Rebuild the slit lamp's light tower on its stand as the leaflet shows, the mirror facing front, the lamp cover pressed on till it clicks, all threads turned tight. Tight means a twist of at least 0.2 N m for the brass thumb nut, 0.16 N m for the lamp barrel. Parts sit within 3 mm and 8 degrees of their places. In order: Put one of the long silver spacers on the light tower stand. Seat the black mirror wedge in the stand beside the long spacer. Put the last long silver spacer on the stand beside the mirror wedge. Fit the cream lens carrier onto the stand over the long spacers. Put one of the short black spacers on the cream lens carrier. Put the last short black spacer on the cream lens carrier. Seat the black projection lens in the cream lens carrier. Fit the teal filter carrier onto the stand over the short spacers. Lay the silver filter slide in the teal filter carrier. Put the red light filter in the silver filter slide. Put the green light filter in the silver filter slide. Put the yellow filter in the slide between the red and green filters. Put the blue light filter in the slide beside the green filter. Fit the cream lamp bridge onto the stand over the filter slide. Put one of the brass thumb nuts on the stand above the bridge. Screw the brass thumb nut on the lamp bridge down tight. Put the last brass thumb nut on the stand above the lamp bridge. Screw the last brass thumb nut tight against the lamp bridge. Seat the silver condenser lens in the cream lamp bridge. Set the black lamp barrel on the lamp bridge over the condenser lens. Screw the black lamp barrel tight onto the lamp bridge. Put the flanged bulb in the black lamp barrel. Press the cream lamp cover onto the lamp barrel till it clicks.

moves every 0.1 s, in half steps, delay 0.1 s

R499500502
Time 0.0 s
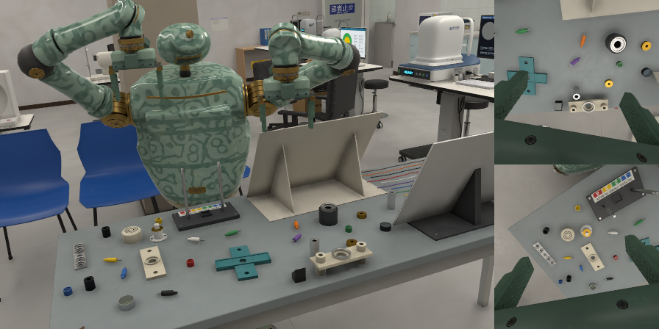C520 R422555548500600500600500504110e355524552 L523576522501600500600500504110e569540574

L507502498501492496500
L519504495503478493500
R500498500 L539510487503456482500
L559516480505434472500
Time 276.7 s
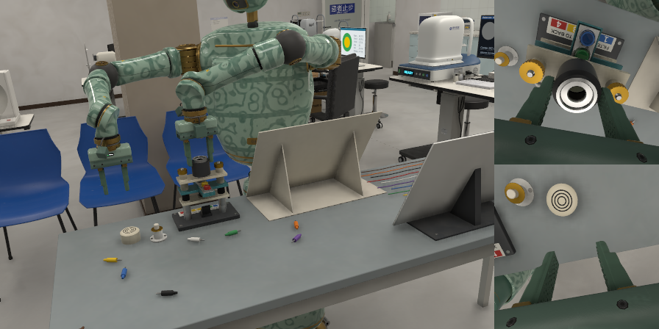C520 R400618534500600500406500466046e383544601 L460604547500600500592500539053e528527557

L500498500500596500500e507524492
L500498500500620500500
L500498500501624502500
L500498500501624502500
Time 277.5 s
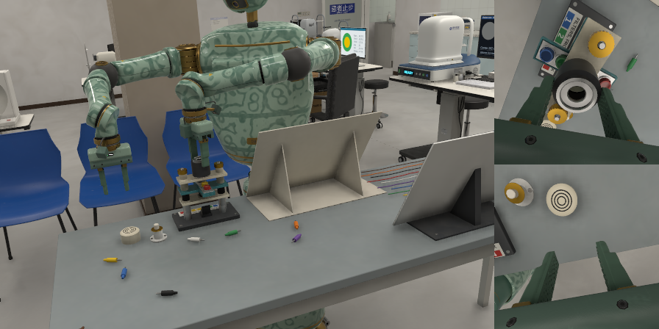C520 R399618534500600500406500466046e383544601 L460605547500600500548500412053e531540555

L502498499498626501500
L502498499500624503500
L502498499500626500500
L502498499498624501500
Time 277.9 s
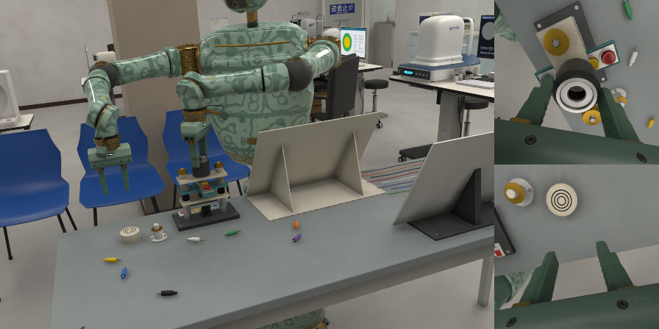C520 R399618534500600500406500466046e383544601 L460605547500600500461500408053e532547555

L500498497498624501500
L500498497498624501500
L500498497498624501500
L500498497497624502500
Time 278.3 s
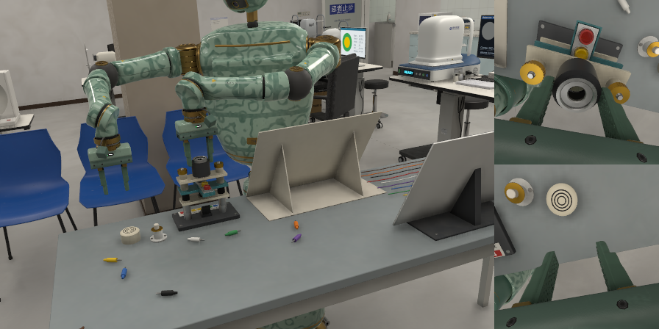C520 R400617534500600500406500466046e383544601 L460605547500600501404501473053e532553556

L500498497497626502500
L500496497500624503500
L500496497500626503500
L499496498500624503500
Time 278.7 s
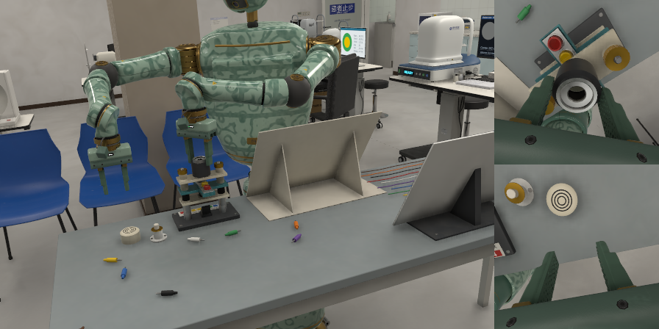C520 R400618534500600500406500466046e383544601 L460605547501600500419501559053e531558557

L499496498500616503500
L499496498500574503500
L499496498500530503500
hold
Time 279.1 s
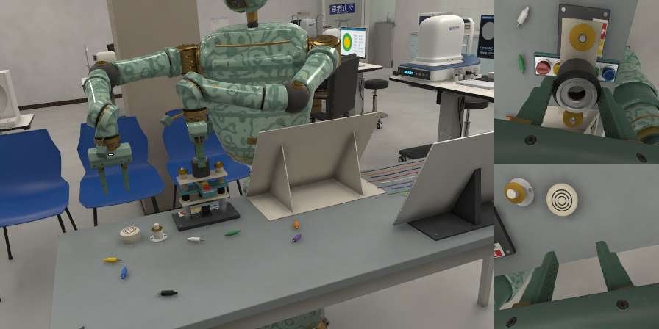C520 R400617534500600500406500466046e383544601 L460605547501600500483500599053e530563559

hold
L499496498500500500510
L499496498500500500509
hold
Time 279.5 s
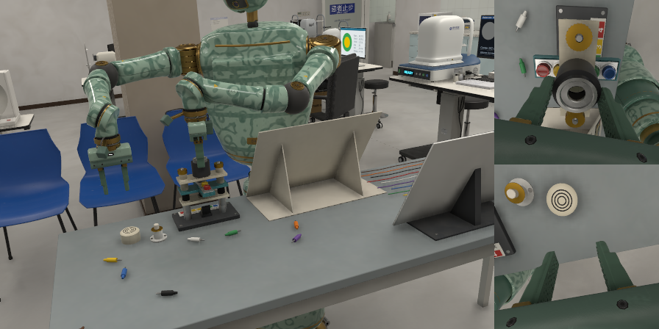C520 R400618534500600500406500466046e383544601 L460605547501600500484500599063e530563559

hold
L500500503500490500500
L501500502500450500500
L501500502500404500500
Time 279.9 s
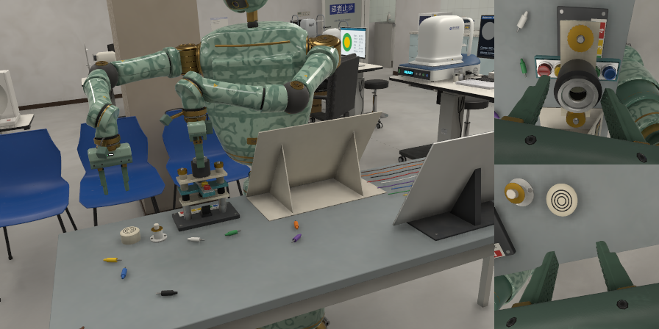C520 R400618534500600500406500466046e383544601 L460605547501600500482500598062e530562559

L501498502500380500500
L500498500500376500500
L500498500500376500500
L501498502500376500500
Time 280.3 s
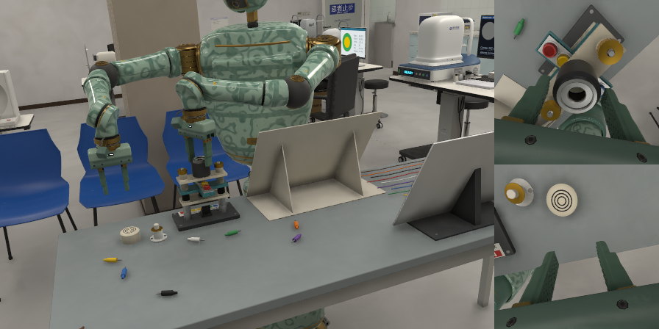C520 R400618534500600500406500466046e383544601 L460605547500600500419500558062e531558557

L501498502500374500500
L501498502503374500500
L501500502503376500500
L501500502500376500500
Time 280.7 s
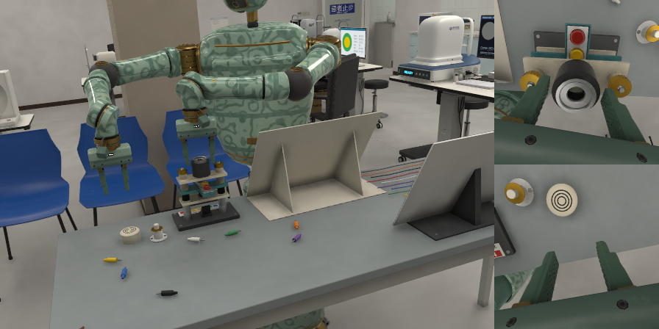C520 R400618534500600500406500466046e383544601 L460604547500600500404500472062e532552555

L501498502500376500500
L500498500502376499500
L500498500502376499500
L501498502502374499500
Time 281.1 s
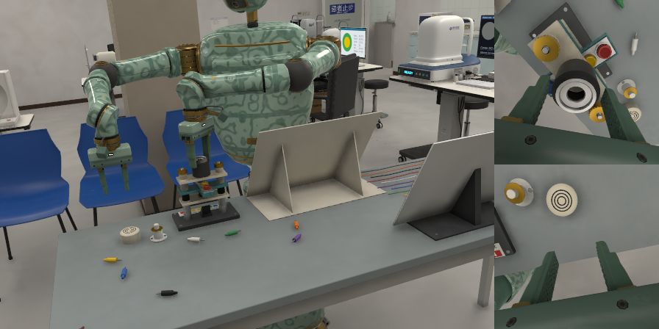C520 R400618534500600500406500466046e383544601 L460605547500600500472500404062e532544555

L501498502500376500500
L501498502500376500500
L501498502500376500500
L500498503502376499500
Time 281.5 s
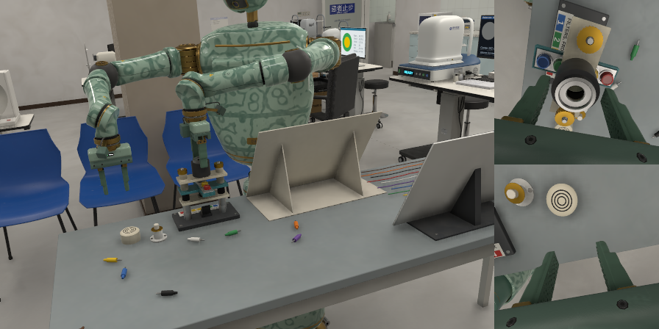C520 R400618534500600500406500466046e383544601 L460604547500600499549499413062e531539555

L501498502503376500500
L500498500500374500500
L500498500500374500500
L501498502500384500460
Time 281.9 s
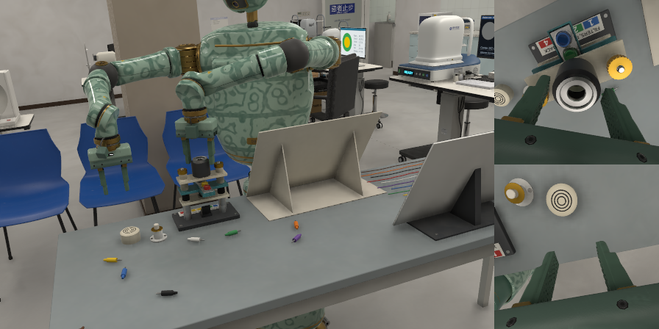C520 R400618534500600500406500466046e383544601 L460604547500600500599500484062e530532556

L501500502500426500460
L501500502500470500460
L500500500500496500490
L500500500500510500490
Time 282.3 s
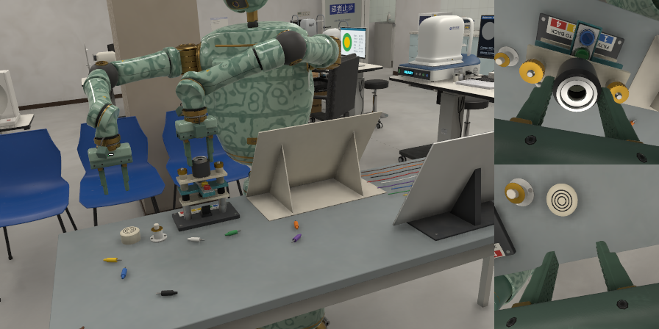C520 R400618534500600500406500466046e383544601 L460604547500600500592500539052e528528557

L498500501500552500490e503510498
L498500501500596500500
L500500503500620500500
L501498502500624500500
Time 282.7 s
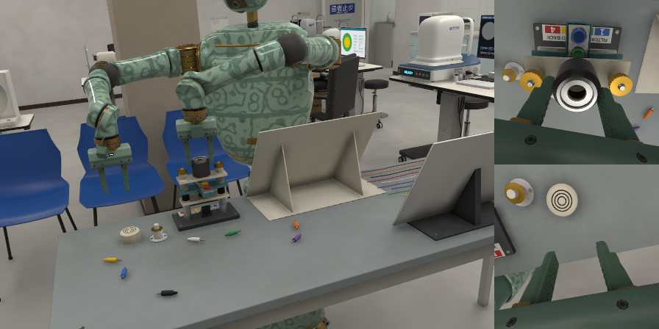C520 R400618534500600500406500466046e383544601 L460604547500600500600500506052e529530557

L501498502501626502500
L501498502501626502500
L501498502501626502500
L501498502501624502500
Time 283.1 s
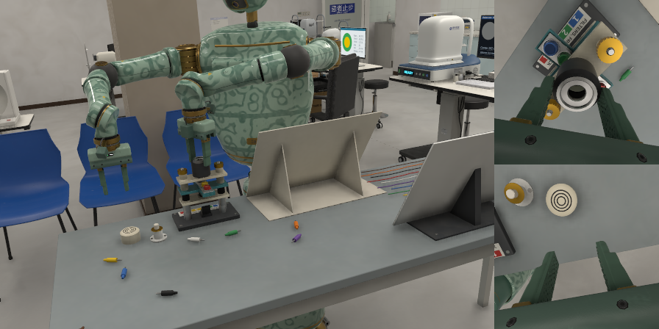C520 R399618534500600500406500466046e383544601 L460604547501600500566499425052e531538555

L503498500501624502500
L502498499500624500500
L502498499500626500500
L502498499500626500500e501524502
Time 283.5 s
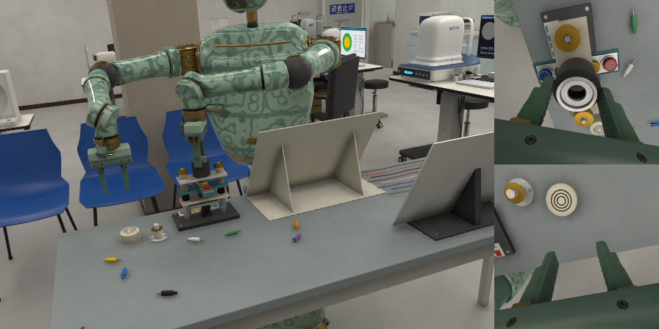C520 R399618534500600500406500466046e383544601 L460605547500600500483500401052e532545555

L502498499498626501500
L502498499498624501500
L502498496498624501500
L500498497498624501500
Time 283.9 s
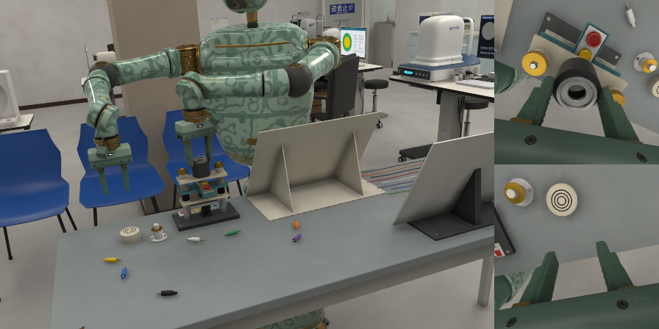C520 R399618534500600500406500466046e383544601 L460605547500600500412501452052e532551555

L500498497498624501500
L499498496498626501500
L499498496500626503500
L499498496500624503500
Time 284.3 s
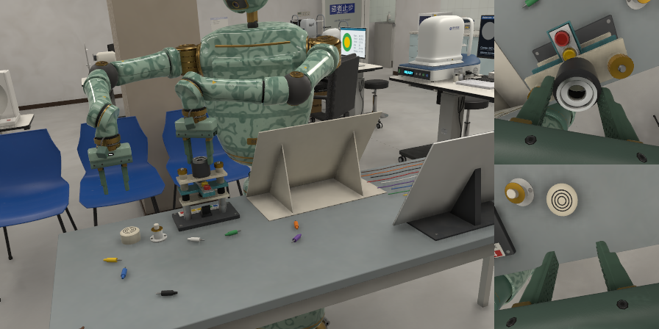C520 R400617534500600500406500466046e383544601 L460605547501600500408501540052e531556557

L499498496500624503500
L498498497500616503500
L498498497500574503500
L498498497500528503500
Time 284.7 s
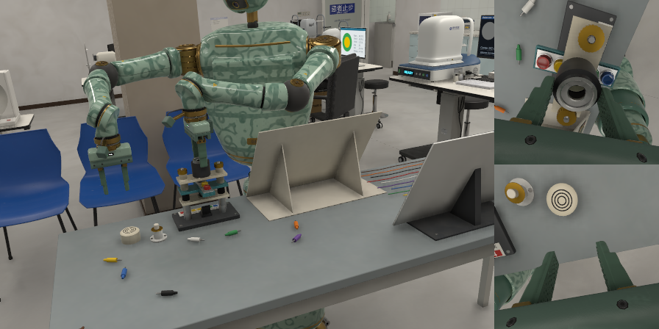C520 R400617534500600500406500466046e383544601 L461605547501600500472500596052e530562558

hold
hold
L498498497498500501510
hold
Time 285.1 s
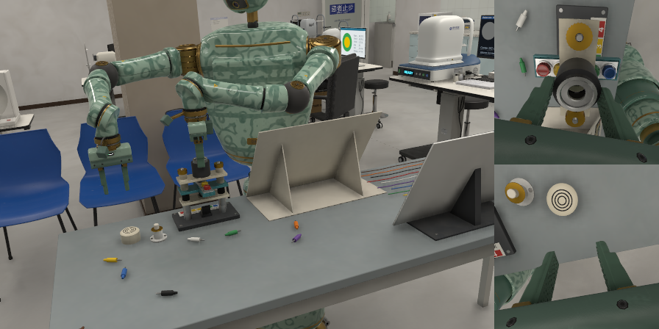C520 R400617534500600500406500466046e383544601 L461605547501600500484500599052e530563559

L498498501501500502500
hold
L501498504500492500500
L500500503500452500500
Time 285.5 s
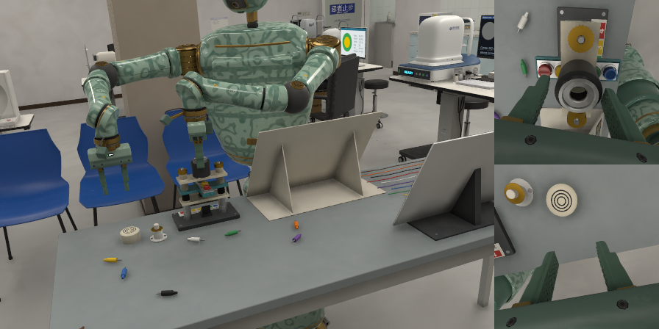C520 R399618534500600500406500466046e383544601 L460604547500600500484500599062e530562558

L500500500500410500500
L500498500500388500500
L501498502500384500500
L501498502500384500500
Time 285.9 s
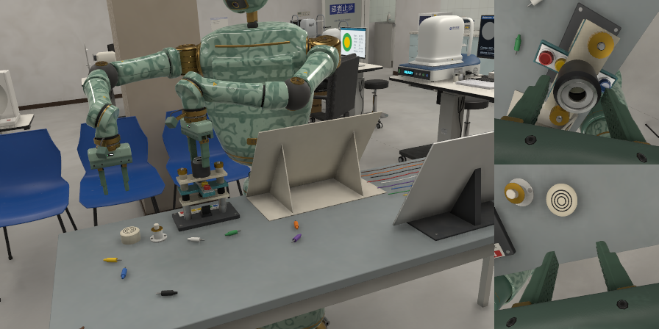C520 R400618534500600500406500466046e383544601 L460605547500600499429501570062e531558557

L501498502503384500500
L500498500503384500500
L500498500500384500500
L501498502500384500500
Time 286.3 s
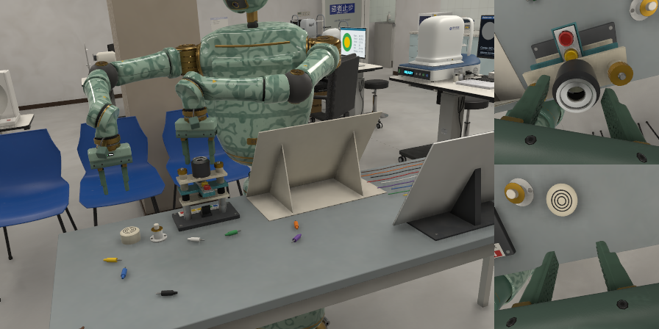C520 R400618534500600500406500466046e383544601 L460604547500600500400500504062e532554556

L501498502502384499500
L501498502502384499500
L500498500500384500500
L501498502500384500500
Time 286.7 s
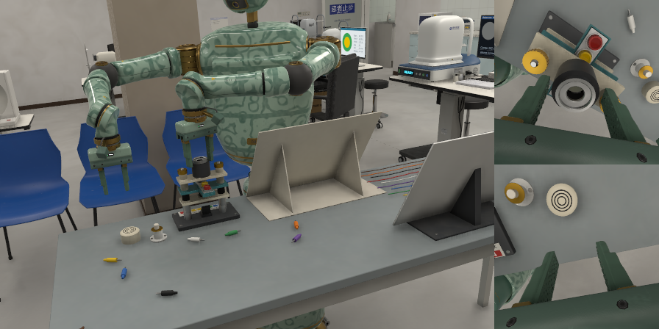C520 R400618534500600500406500466046e383544601 L460604547500600500430500429062e532548555

L501498502502384499500
L500500503502384499500
L498500501500384500500
L501498502500384500500
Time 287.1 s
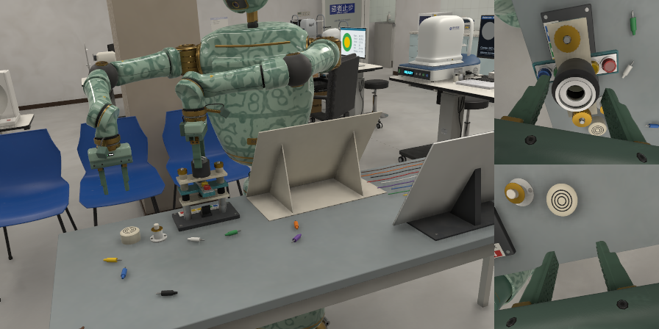C520 R400618534500600500406500466046e383544601 L460604547501600500506500400062e531542555

L501498502501384502500
L501498502500384500500
L501498502500392500460
L500498500500430500460
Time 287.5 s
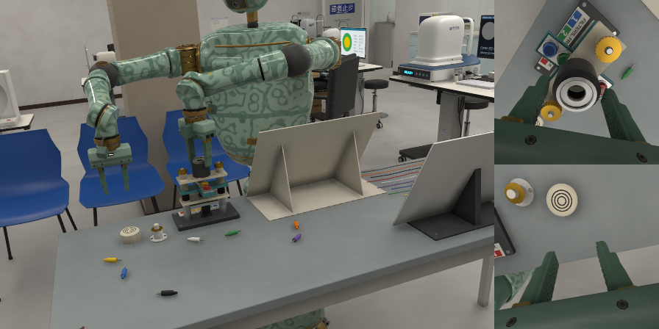C520 R400618534500600500406500466046e383544601 L460604547500600500578500438062e531535555

L500498500501472502460
L500498500501496502490
L500498500500508500490
L500498500500548500490
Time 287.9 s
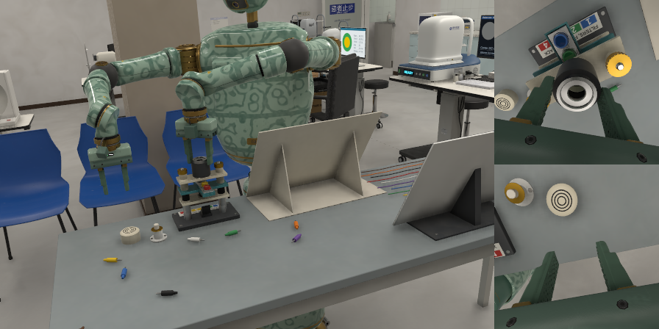C520 R400618534500600500406500466046e383544601 L460604547500600500594500465053e530533556

L500498500500590500500
L500498500500610500500
L500498500500614503500
L500498500500616503500
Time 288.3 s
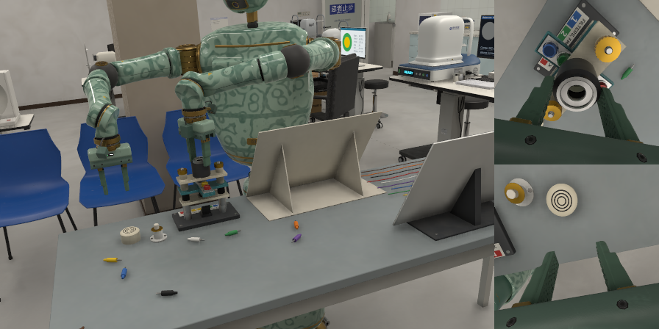C520 R400618534500600500406500466046e383544601 L460604547501600500564499423053e531537555

L502498499501616502500
L502498499500616500500
L502498499500614500500
L502498499498616501500
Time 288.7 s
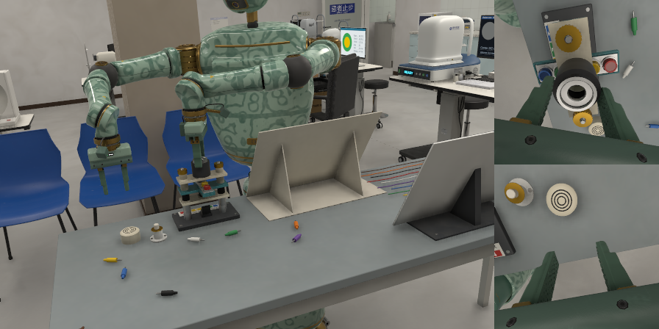C520 R399618534500600500406500466046e383544601 L460604547500600500486500401052e532544554

L502498499498616501500
L500498497498616501500
L500498497498614501500
L500498497498614501500
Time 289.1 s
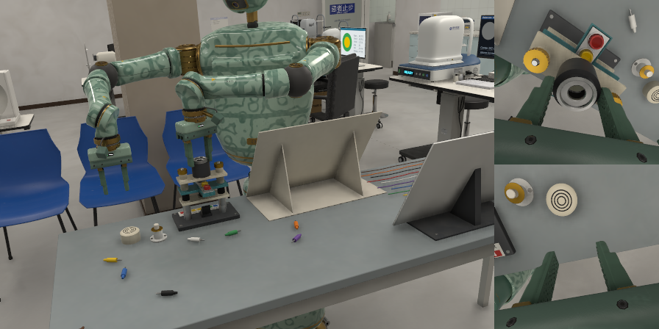C520 R399618534500600500406500466046e383544601 L460605547500600500417501444052e532551555

L500498497498616501500
L500498497498616501500
L499498498497614502500
L499498498498614504500
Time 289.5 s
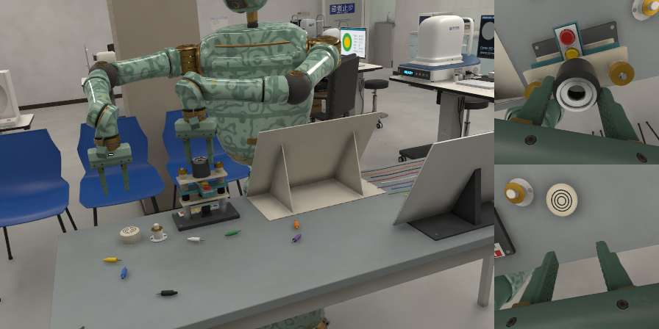C520 R399618534500600500406500466046e383544601 L460605547501600501403501524052e531556556

L499498498500616503500
L499498498500616503500
L500498497500608503500
L500498497500570503500
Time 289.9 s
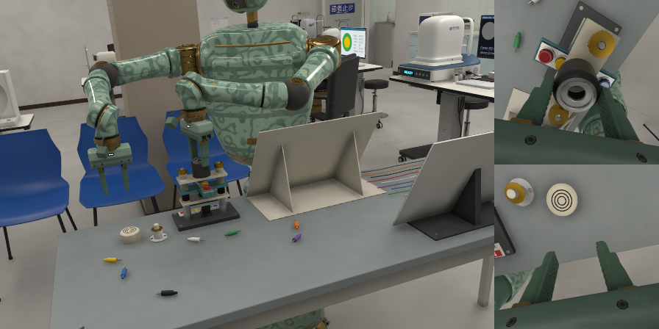C520 R400618534500600500406500466046e383544601 L460605547501600500452500588052e530561558

L502498499500530500500
hold
hold
R517506492496490495485 L502498499500504500510
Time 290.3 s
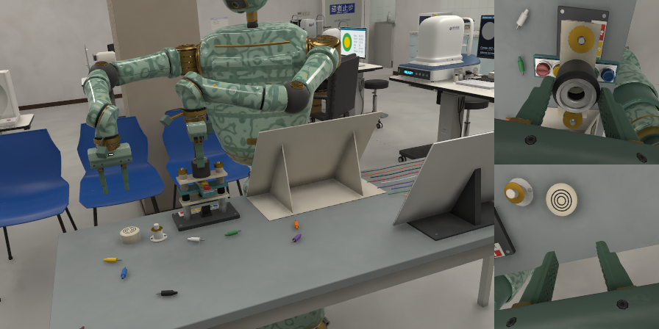C520 R399618534500600500406500466046e383544601 L460605547500600500479500598053e530563559

R535514484493474490500 L502498499500504500509
R563526471487452482500
R586534461480436477500 L501496502
R599542456474428475500 L501480502
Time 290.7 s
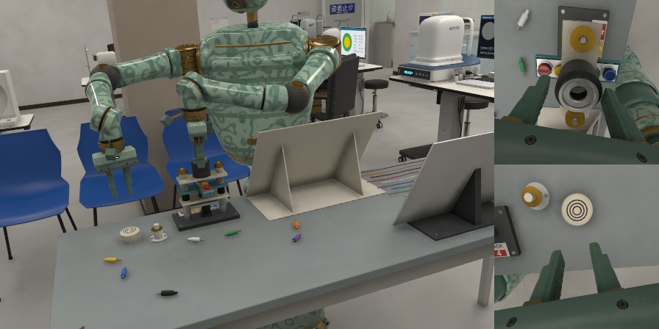C520 R406621531507600496414504449031e384547600 L460605546500600500481500598062e530563559

R598540457470430477500 L504462499
R576530465472446483500 L517442490500494500500
R550516477480464490500 L536432478500486500500
R524506489488482494500 L563432458500474500500
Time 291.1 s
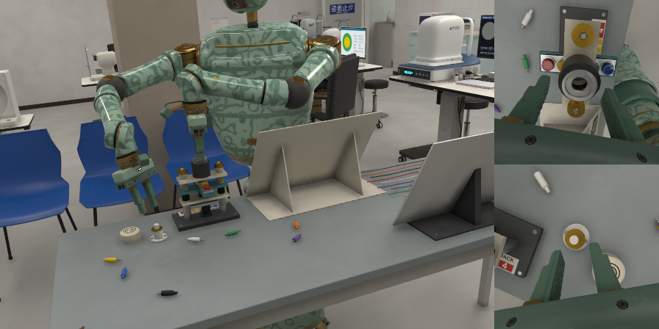C520 R425629523527595487447503415031e389555595 L461598546500600500480500598062e531558557

R510502497 L584438442500466500500
L597444435502462499500
L598444434502462499500
L598444434502462499500
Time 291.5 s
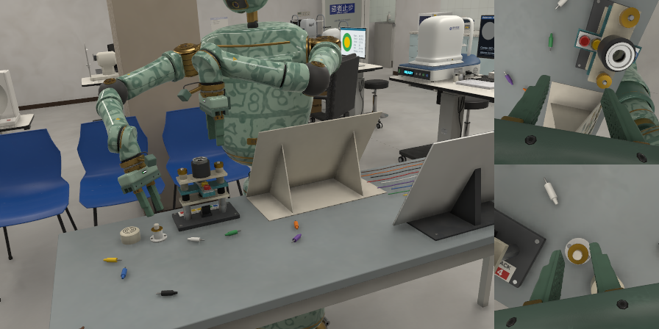C520 R428630521530594484454500411031e390557595 L477585535499600500459500591062e546548550

R498498501 L595444434500460497500
L595446434500460497500
L589450439500464500500
L569460456500474500500
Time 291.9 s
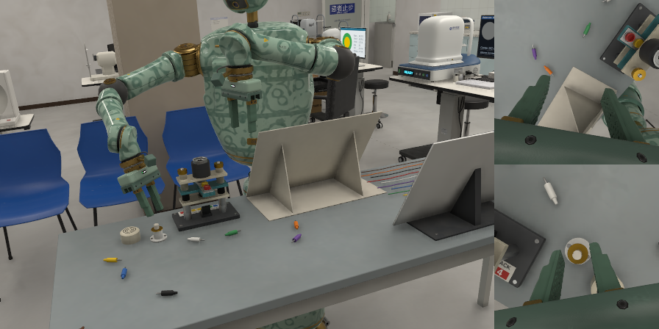C520 R428630521530594484454500411031e390557595 L497573521500600500435500576062e561538547

L546474471500482500500
L522486486
hold
hold
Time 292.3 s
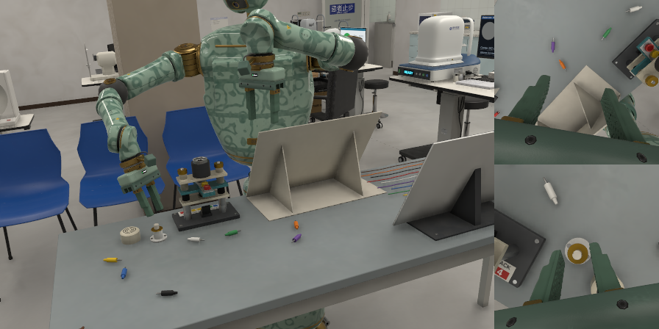C520 R428630521530594484454500411031e390557595 L507567514499600500425499566062e568533548

hold
R501518504500498500500
R501536504
R501546504
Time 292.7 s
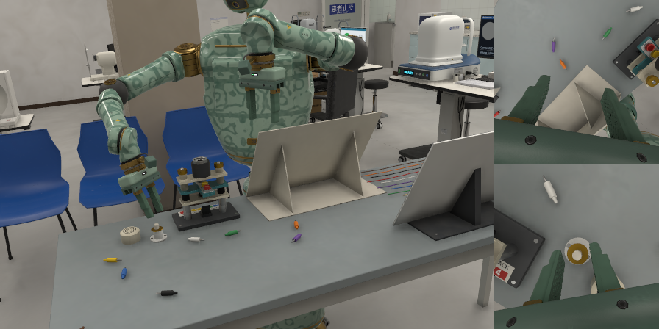C520 R428632522531594485454500411031e390558595 L507567514500600500425500566062e568533548

R501542502
R502534503
R500520503
R498508501
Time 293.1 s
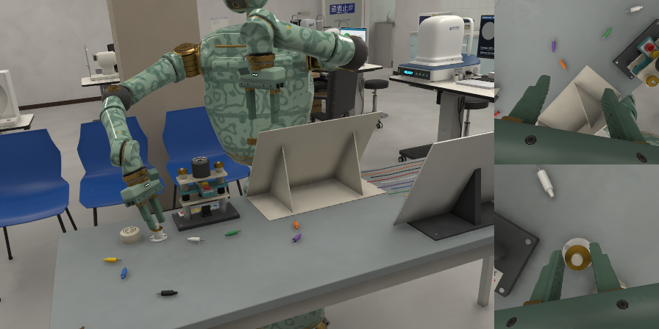C520 R428640522531594485455500411031e392562594 L507567514500600500425500566062e568533548

hold
hold
R501498502500500500469
hold
R500500500
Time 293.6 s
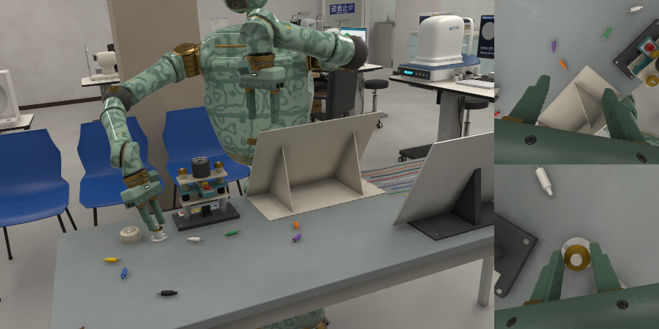C520 R428641522531594485455500411020e393563594 L507567514500600500425500566062e568533548

hold
hold
hold
R500480500
R502456503
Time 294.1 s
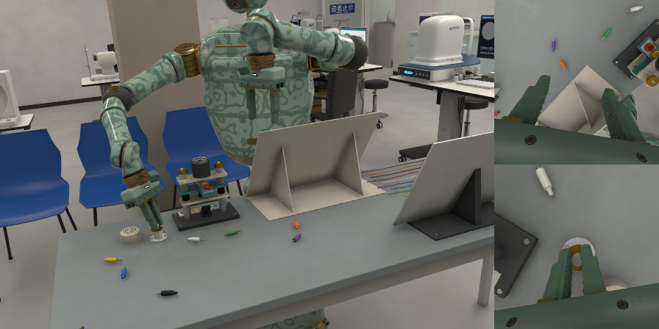C520 R428641522531594485455501411013e393563594 L507567514500600500425500566062e568533548

R509422508
R519398518e471440512
R536386531
R548386541502498499500
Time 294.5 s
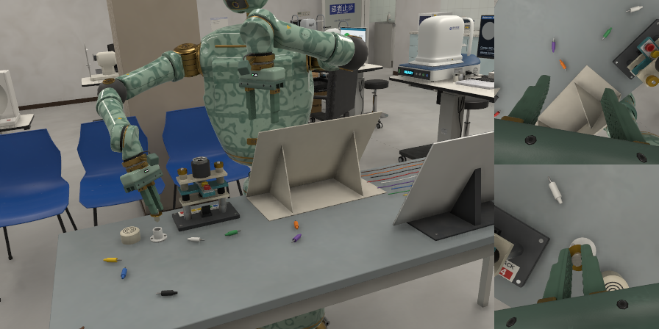C520 R430627523530594484454499411013e388555596 L507567514500600500425500566062e568533548

R555388547
R557388547503496500500
R563394551
R568406554
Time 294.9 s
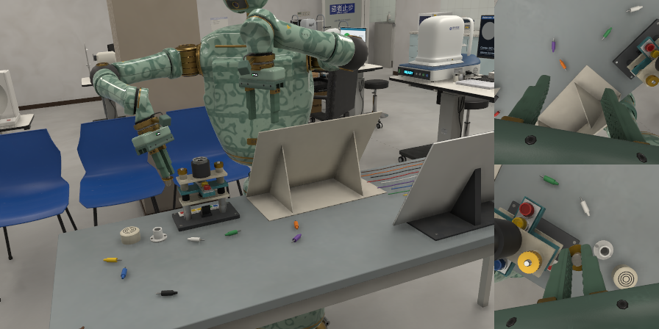C520 R440604531530594484455499411013e384543599 L507567514500600500425500566062e568533548

R573440561502498499500
R575474561503496498500
R563502551
R545512537
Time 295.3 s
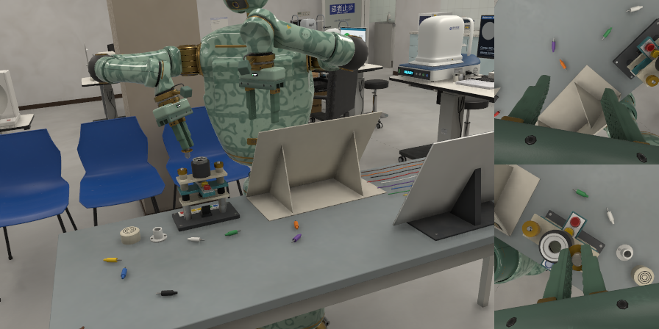C520 R455590543531594485456499410013e385537599 L507567514500600500425500566062e568533548

R523510520
hold
hold
hold
